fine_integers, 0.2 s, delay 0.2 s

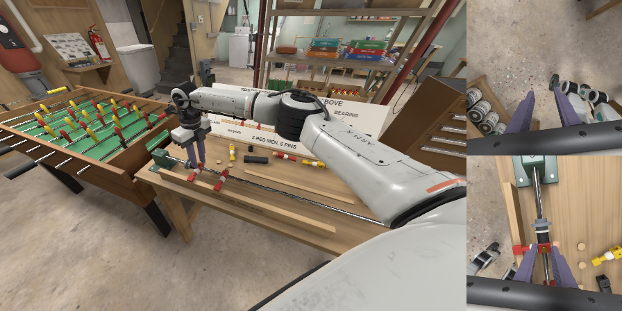R 595 -95 930, 0 1 -100, 47 -88 -1, 30. L 239 418 965, -12 -5 -99, 47 -88 -1, 42. Base. Head -25 42. Camera 146 -35 1353, 67 -31 -67, -42 -91 0
59517,-9532,92995,-30386,-7596,-72,2957,23929,41814,96518,30202,7478,-2039,4188,0,0,0,-4351,7316

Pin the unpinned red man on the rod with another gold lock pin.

55158,-15109,94480,-31107,-3603,-56,2957,23907,41812,96511,30205,7475,-2027,4188,-9,0,-2,-4345,7315
